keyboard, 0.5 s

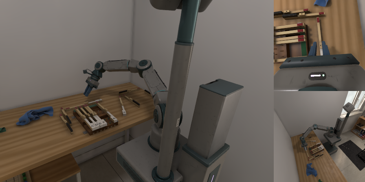R -340 551 1124, -44 84 -33, -59 0 81, 18. Base. Camera 649, 2 41 91, 100 -5 0

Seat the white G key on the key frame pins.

> f16 w1 q1
